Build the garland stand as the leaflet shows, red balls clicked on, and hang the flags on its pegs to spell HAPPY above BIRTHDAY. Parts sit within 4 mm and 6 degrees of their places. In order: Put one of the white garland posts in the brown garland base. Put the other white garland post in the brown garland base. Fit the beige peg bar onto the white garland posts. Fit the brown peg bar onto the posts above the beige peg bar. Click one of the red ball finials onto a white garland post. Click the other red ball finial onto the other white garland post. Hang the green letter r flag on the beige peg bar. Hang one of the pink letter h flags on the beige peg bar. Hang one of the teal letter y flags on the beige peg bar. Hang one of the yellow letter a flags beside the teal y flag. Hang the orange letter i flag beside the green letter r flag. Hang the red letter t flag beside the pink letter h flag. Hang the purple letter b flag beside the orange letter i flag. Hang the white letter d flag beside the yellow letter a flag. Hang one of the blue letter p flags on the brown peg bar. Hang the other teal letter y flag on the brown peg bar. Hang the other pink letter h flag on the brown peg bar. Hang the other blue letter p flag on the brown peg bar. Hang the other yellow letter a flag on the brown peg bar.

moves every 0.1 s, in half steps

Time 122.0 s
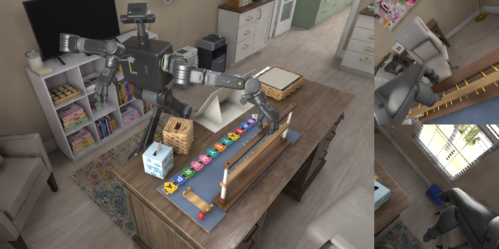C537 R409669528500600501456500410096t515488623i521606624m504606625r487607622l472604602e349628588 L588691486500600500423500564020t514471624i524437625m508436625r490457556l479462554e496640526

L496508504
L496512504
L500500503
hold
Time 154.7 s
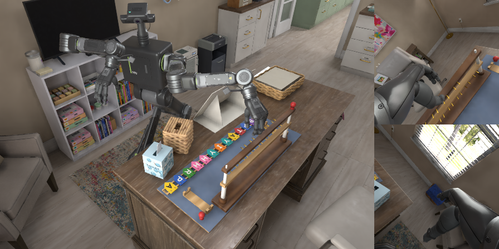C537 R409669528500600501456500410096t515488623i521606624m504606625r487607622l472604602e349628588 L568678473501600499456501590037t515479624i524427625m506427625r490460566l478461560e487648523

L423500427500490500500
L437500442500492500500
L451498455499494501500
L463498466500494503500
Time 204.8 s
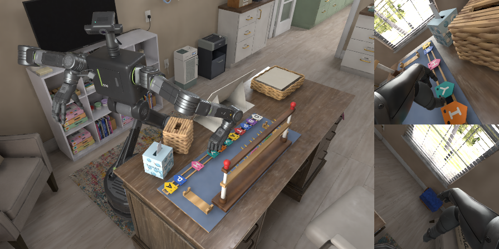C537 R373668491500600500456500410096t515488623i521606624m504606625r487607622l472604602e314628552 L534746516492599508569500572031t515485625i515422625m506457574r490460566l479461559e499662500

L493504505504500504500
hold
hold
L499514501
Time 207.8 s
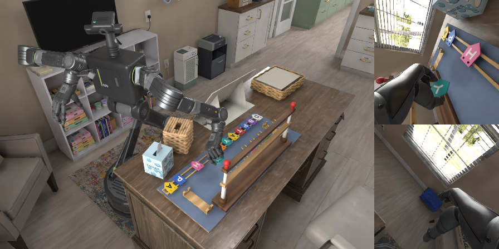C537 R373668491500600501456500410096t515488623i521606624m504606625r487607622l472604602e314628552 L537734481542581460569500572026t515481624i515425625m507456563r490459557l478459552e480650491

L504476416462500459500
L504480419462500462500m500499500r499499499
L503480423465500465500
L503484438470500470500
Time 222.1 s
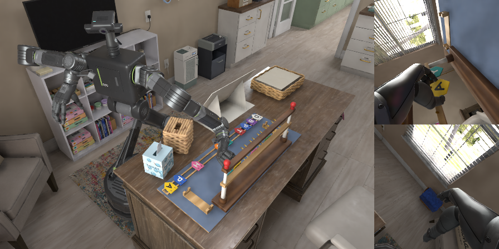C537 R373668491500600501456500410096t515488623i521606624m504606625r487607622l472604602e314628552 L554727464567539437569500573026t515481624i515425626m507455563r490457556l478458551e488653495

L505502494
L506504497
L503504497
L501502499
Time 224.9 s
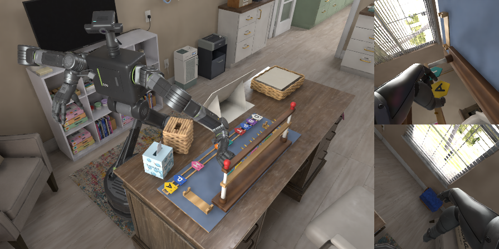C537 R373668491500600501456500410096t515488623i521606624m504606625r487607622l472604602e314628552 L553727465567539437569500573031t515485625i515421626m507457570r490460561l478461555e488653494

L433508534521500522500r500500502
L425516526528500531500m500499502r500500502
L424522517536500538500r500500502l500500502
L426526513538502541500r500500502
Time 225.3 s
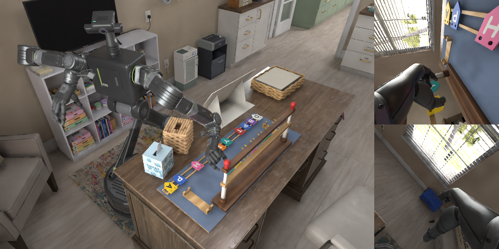C537 R373668491500600501456500410096t515488623i521606624m504606625r487607622l472604602e314628552 L537731471556563447569500573031t515485625i515421626m507456574r490460564l479461559e479647491

L427526511538502541500r500500502
L428526513538500541500m500500501
L428526513538500541500
L427526511540500542500
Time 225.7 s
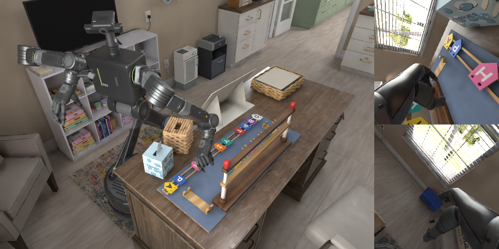C537 R373668491500600501456500410096t515488623i521606624m504606625r487607622l472604602e314628552 L521737475533589468569500572031t515485625i515421626m507456574r490460566l478461560e470644490

L428526510538500541500
L431528510537500540500
L434528510536500538500
L445524509530500533500
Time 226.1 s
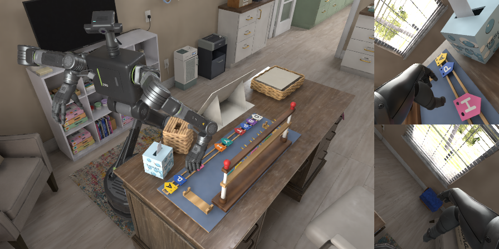C537 R373669491500600501456500410096t515488623i521606624m504606625r487607622l472604602e314628552 L506744477506600495569500572031t515485625i515421626m507456575r490460566l478461560e467646488

L458518507524500525500
L468514506518500519500
L475510504512500514500
L486506503506500508500
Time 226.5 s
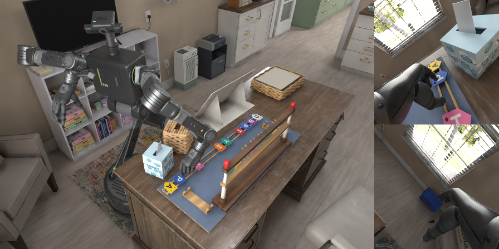C537 R373669491500600501456500410096t515488623i521606624m504606625r487607622l472604602e314628552 L498747479491599509569500572031t515485625i515421626m507456575r490460566l478461560e467648488

hold
hold
hold
B495502500
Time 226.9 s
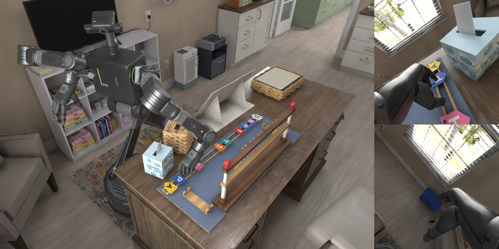C537 R373669491500600501456500410096t515488623i521606624m504606625r487607622l472604602e314628552 L497747479490599510569500572031t515485625i515421626m507456575r490460566l478461560e467649488

B484505500
B472509500
B461513500
B452516500
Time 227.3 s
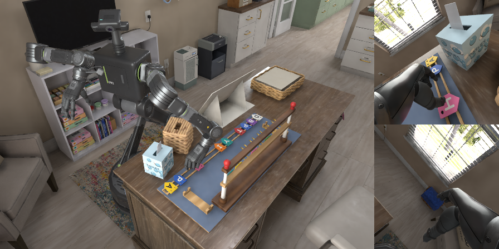C537 R383668501500600501456500410096t515488623i521606624m504606625r487607622l472604602e322627560 L507747489490599510569500572031t515485625i515421626m507456575r490460566l478461560e475649496

B445518500
B440519500
B438520500
B439520500
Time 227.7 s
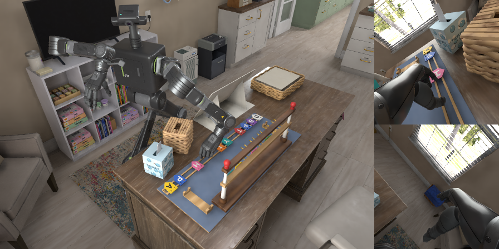C537 R402668520500600500456500410096t515488623i521606624m504606625r487607622l472604602e340628578 L525747508490599510569500572031t515485625i515421626m507456575r490460566l478461560e493649514

B442519500
B447517500
B455515500
B465512500
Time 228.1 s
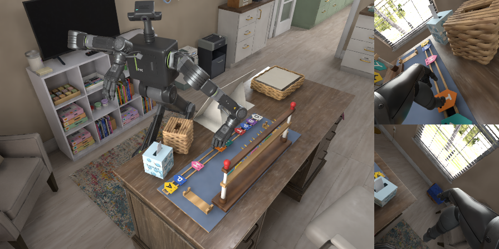C537 R418668537499600500456500410096t515488623i521606624m504606625r487607622l472604602e356628596 L541747525489599510569500572031t515485625i515421626m507456575r490460566l478461560e509649532

B476508500
B488504500
hold
hold
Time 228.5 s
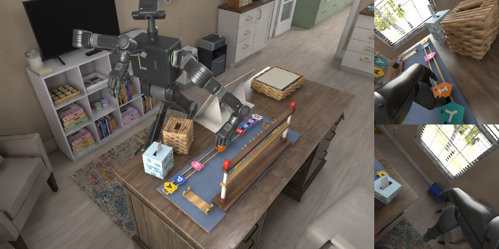C537 R420668540500600500456500410096t515488623i521606624m504606625r487607622l472604602e361628601 L544747528490599510569500572031t515485625i515421626m507456575r490460566l478461560e514649536

hold
hold
hold
hold
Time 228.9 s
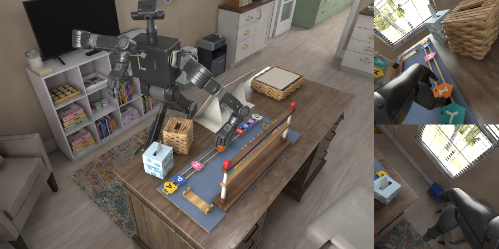C537 R420669540500600501456500410096t515488623i521606624m504606625r487607622l472604602e361628600 L544747528490599510569500572031t515485625i515421626m507456575r490460566l478461560e514649536

hold
hold
hold
hold
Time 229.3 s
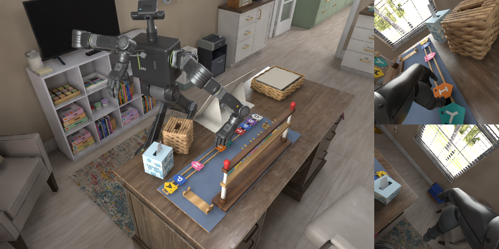C537 R420669540500600501456500410096t515488623i521606624m504606625r487607622l472604602e361628600 L544747528490599510569500572031t515485625i515421626m507456575r490460566l478461560e514649536

L500512503
L499524504
L499528504
L499526504
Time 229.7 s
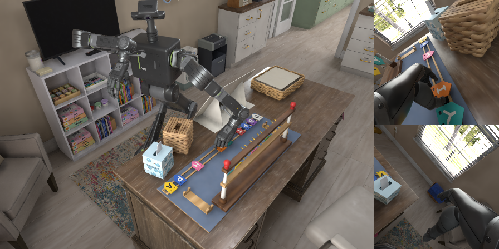C537 R420669540500600501456500410096t515488623i521606624m504606625r487607622l472604602e361628600 L544751528490599510569500572031t515485625i515421626m507456575r490460566l478461560e515651536

L500522503
L500518503
L499510501
L499504501
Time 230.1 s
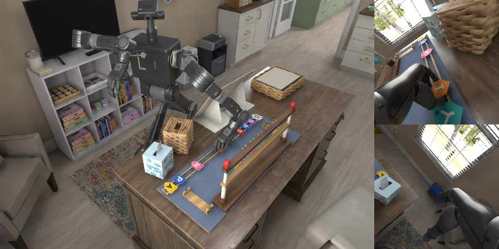C537 R420669540500600501456500410096t515488623i521606624m504606625r487607622l472604602e361628600 L544754528490599510569500572031t515485625i515421626m507456575r490460566l478461560e517654536

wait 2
Lt500495500i500505500
hold
Lt500495500i500506500
Lt500498499i500504499
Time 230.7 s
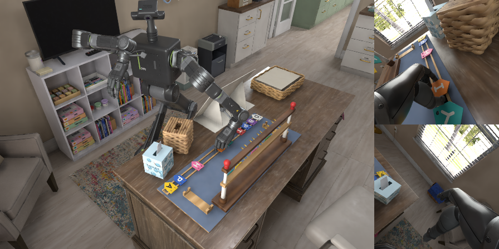C537 R420669540500600501456500410096t515488623i521606624m504606625r487607622l472604602e361628600 L544754528490599510569500572027t515482625i515424626m507456575r490460566l478461560e517654536

Lt500493499i501508499m500500498r500499498l501500498
Lt500488498i501511498m500500497r500500497
L500490503499500499500i501511498m500500497r500500497l501500497
L501474501t501487498i501512498m500500497r500500497
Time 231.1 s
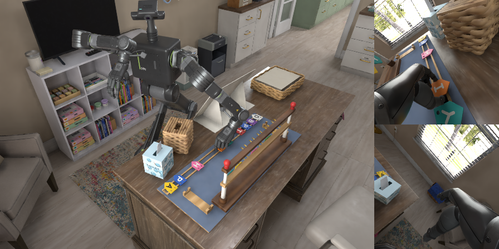C537 R420669540500600501456500410096t515488623i521606624m504606625r487607622l472604602e361628600 L544753528490599510569500572026t515482624i515425625m507456572r490460563l479461558e516653536

L514456502493500493500m500500497r500500497l501500497
L535446503484500482500m500500497r500500497
L558448505472500471500m500500497r500500497l500500498
L572462504466500463500m500500497r500499497l500500498
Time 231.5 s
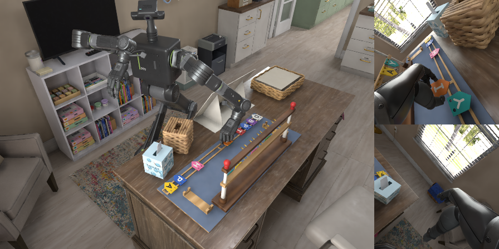C537 R420668540500600501456500410096t515488623i521606624m504606625r487607622l472604602e361628600 L554742528505600495569500572026t515482624i515426625m507456567r490460559l479461554e515645537

L582472505463500460500
L585474502463500460500m500500497r500499498l500499498
L585474502462500459500
L584476504462500459500
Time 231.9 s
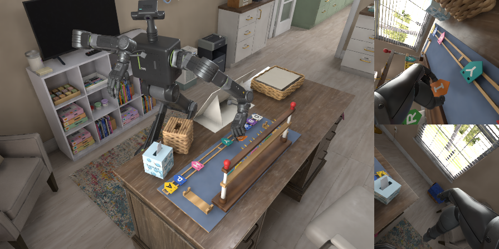C537 R421669540500600501456500410096t515488623i521606624m504606625r487607622l472604602e361628600 L573736527533589468569500572026t515482624i515426625m507456564r490459557l479460552e521643540

L584476504462500459500m500499498r499499499l500499499
L585478502462500459500
L584478501462500459500
L581480501463500460500r500498499l500499499
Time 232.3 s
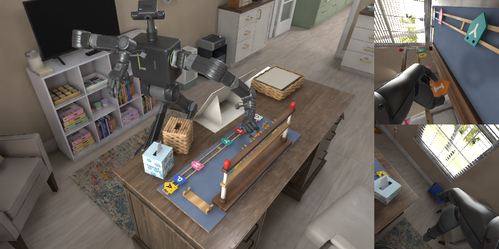C537 R420668540500600501456500410096t515488623i521606624m504606625r487607622l472604602e361628600 L592730526555564447569500572027t515482624i515426625m507455563r490458556l478459551e533646544

L569482501468500467500
L557486501473500473500
L541490500479500478500
L530492500485500484500
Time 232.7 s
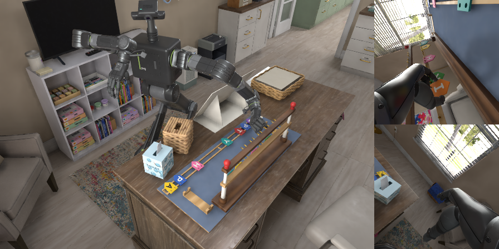C537 R421668540500600500456500410096t515488623i521606624m504606625r487607622l472604602e361628600 L603726525565544438569500572027t515482624i515426625m507455563r490457555l478458551e543650548

L517496502491500489500
L507498501
hold
hold
hold
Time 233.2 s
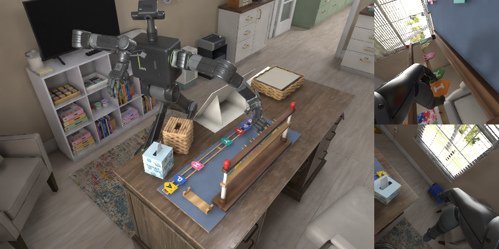C537 R420668540500600501456500410096t515488623i521606624m504606625r487607622l472604602e361628600 L606725525567539436569500572027t515482624i515426625m507455563r490457555l478458551e545651549

L500504497499498501500
L503504494499496501500
L504504493
L504502493
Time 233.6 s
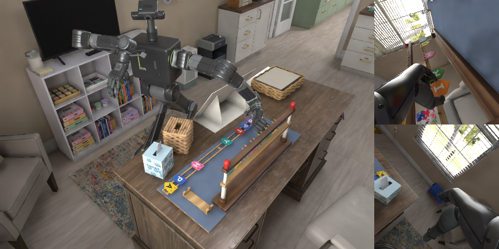C537 R421668540500600500456500410096t515488623i521606624m504606625r487607622l472604602e361628600 L607726524567539437568501573027t515482624i515426625m507455563r490457555l478458551e545651550

L504502496
L504502498
L504502498
L503502497
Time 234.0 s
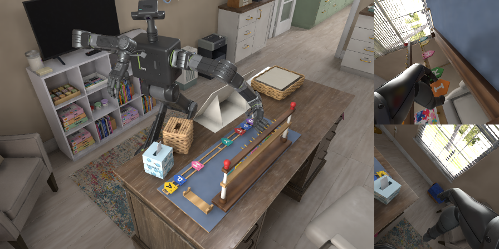C537 R421668540500600501456500410096t515488623i521606624m504606625r487607622l472604602e361628600 L608726523567539437568501573027t515482624i515426625m507455563r490457555l478458551e545651550

L501502496
L503502497
hold
hold
hold
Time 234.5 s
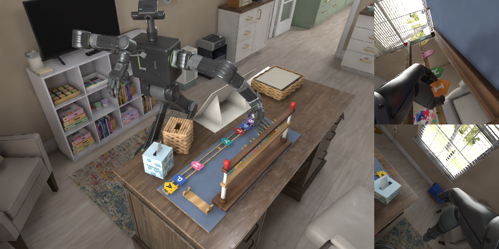C537 R421668540500600501456500410096t515488623i521606624m504606625r487607622l472604602e361628600 L609726522567539437568501573027t515482624i515426625m507455563r490457555l478458551e546651550

L500500497
L504502493499498499500
L508502491
L508504494
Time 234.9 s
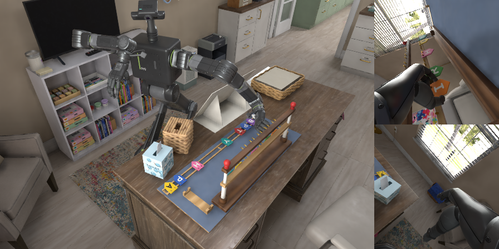C537 R420668540500600501456500410096t515488623i521606624m504606625r487607622l472604602e361628600 L610727521568538437567501574027t515482624i515426625m507455563r490457555l478458551e546651550

L505504494
L504504496
hold
hold
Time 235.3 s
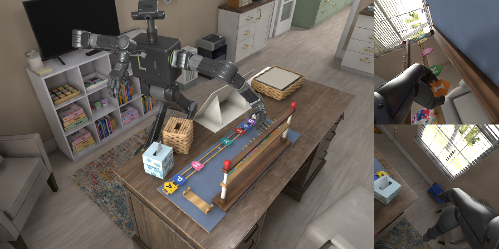C537 R420668540500600500456500410096t515488623i521606624m504606625r487607622l472604602e361628600 L611727520568538437567501574027t515482624i515426625m507455563r490457555l478458551e547652550

hold
Lt501494499i501506499
Lt499500500i500501500
Lt500501500i500499500
Lt500501500i500498500
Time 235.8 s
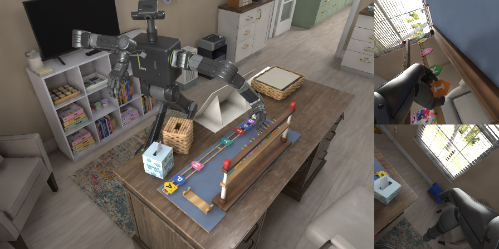C537 R421668540500600501456500410096t515488623i521606624m504606625r487607622l472604602e361628600 L611727520568538437567501574029t515483624i515424626m507455563r490457555l478458551e547652550

Lt500502500i500498500
Li500498500
hold
Lm500501505r500502504l501502504
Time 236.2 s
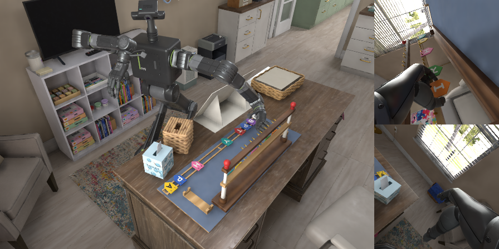C537 R421668540500600501456500410096t515488623i521606624m504606625r487607622l472604602e361628600 L611727520568538437567501574031t515485624i515422625m507455563r490457555l478458551e547652550

L493500507m500502507l500501503
L480500519m500502507r500502507l501502505
L463502537506500505500m500500506r500501504l500501503
L451506553516500518500m500499505r500500504
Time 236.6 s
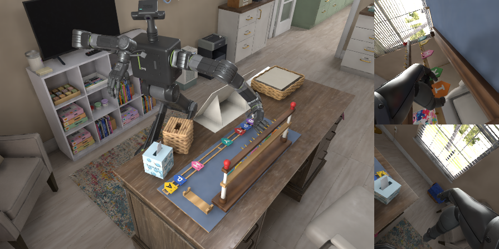C537 R421668540500600501456500410096t515488623i521606624m504606625r487607622l472604602e361628600 L608727522568538438567501574031t515485624i515422625m507457570r490459561l478460555e545651550

L450512557527500530500r500500502l500500502
L454520556534502537500r500500502e472496483
L461524554537502540500r500500502l501500502
L464526551538500541500
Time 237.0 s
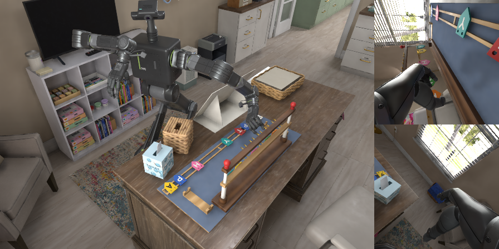C537 R420668540500600501456500410096t515488623i521606624m504606625r487607622l472604602e361628600 L597732536554567450568501573031t515485624i515422625m507456574r490459565l478461558e540650547

L464526551540500542500r500501501l500500502
L464526551540502542500l500500501
L464526551538502541500
L464528551538502541500
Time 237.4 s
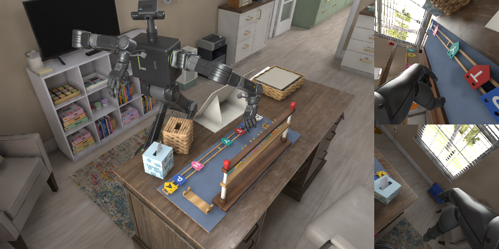C537 R421668540500600500456500410096t515488623i521606624m504606625r487607622l472604602e361628600 L589738547529592473568500573031t515485624i515422625m507456574r490460566l478461559e540651546

L464528548538502541500
L465530547537500540500
L471526541531500534500
L476520535527500527500
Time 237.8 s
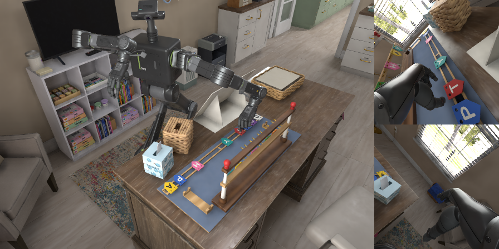C537 R421668540500600500456500410096t515488623i521606624m504606625r487607622l472604602e361628600 L581744558502600498569500573031t515485624i515422625m507456574r490460566l478461559e543656547

L481516526519500520500
L485512516513500515500
L492508512509502511500
L495504506
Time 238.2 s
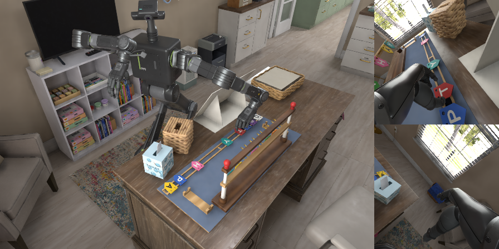C537 R420668540500600500456500410096t515488623i521606624m504606625r487607622l472604602e361628600 L578746563490599510569500572031t515485624i515422625m507456574r490460566l478461559e545659548

L497502503500500500500
hold
hold
L499512499
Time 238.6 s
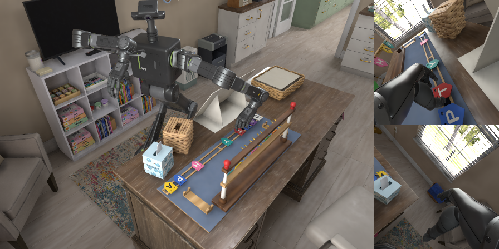C537 R420668540500600500456500410096t515488623i521606624m504606625r487607622l472604602e361628600 L577747563490599510569500572031t515485624i515422625m507456574r490460566l478461559e545659548

L499524499
L499530501
L500528503
L500522503
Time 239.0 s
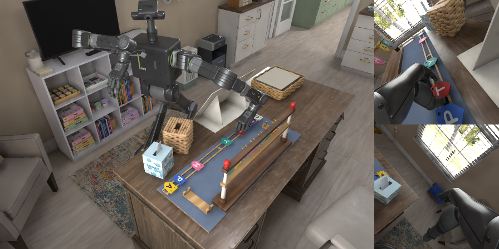C537 R421668540500600501456500410096t515488623i521606624m504606625r487607622l472604602e361628600 L577752563490599510569500572031t515485624i515422625m507456574r490460566l478461559e547660549

L499518501
hold
hold
hold
Lt500495500i500505500
